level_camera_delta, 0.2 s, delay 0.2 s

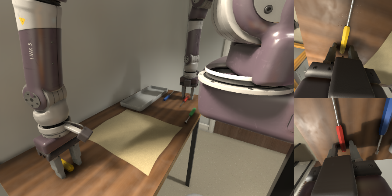R 239 339 789, 0 100 -1, -86 1 51, 40. L -229 339 297, 0 100 0, 48 0 88, 40. Base. Camera 351, -1 40 92, 100 1 0

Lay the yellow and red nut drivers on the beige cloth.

R500501500500500499461 L500501500500500500460 B500500500
